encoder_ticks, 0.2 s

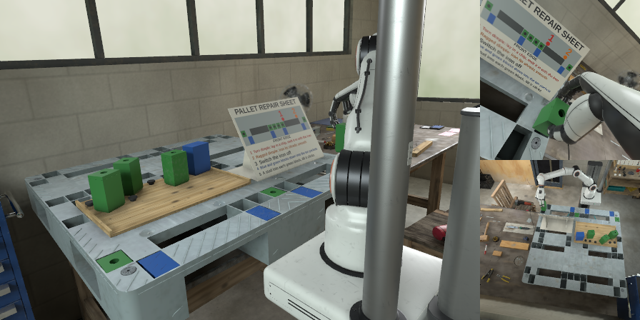R joints 67 41 56 12 84 -98, 460 -601 1136, 0 0 -100, 100 -1 0, 65, tips 21 22 176, 34 109 178, 9 109 177, -14 61 79, -31 59 72. Torso joints 573. Base. Camera -249 589 1396, 73 -62 -28, -66 -75 -6
2808,2512,2680,2180,3000,929,65,21,22,176,34,109,178,9,109,177,-14,61,79,-31,59,72,573,0,0,2048

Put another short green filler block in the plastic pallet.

2815,2565,2610,2168,3030,906,50,22,46,173,33,96,176,9,98,175,-15,62,79,-30,59,72,573,0,0,2048
